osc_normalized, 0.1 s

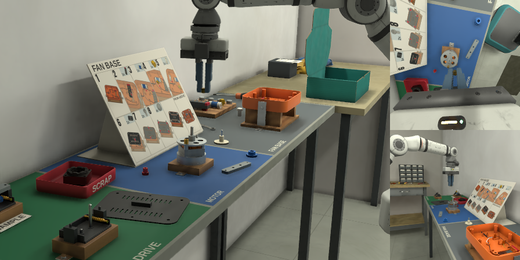R 544 428 211, 0 0 -100, -86 -50 0, 8. Camera -414 1533 498, 64 -72 -26, -74 -67 2

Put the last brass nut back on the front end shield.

[0.029, -0.014, 0.004, -0.002, 0.003, 0.112, 1.00]
